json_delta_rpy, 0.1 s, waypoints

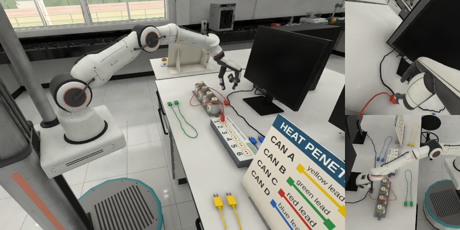R 896 -4 102, -9 -15 -98, 88 -48 -1, 24, tips 21 35 176, 22 98 178, 9 62 105, -14 57 94, -30 56 85. Camera 75 -687 590, 42 71 -56, 85 -53 -4

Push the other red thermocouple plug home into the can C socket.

{"arm": {"position": {"x": -0.6, "y": -0.6, "z": -5.1}, "rotation": {"roll": -0.2, "pitch": 0.0, "yaw": 0.0}, "grip": 0.17, "thumb": {"thumb_x": 0.1, "thumb_y": 0.4, "thumb_z": -0.3}, "index": {"index_x": -0.6, "index_y": 0.4, "index_z": 0.2}, "middle": {"middle_x": -0.1, "middle_y": -0.1, "middle_z": 0.0}, "ring": {"ring_x": -0.1, "ring_y": 0.0, "ring_z": 0.1}, "little": {"little_x": 0.7, "little_y": 0.1, "little_z": 0.5}}}
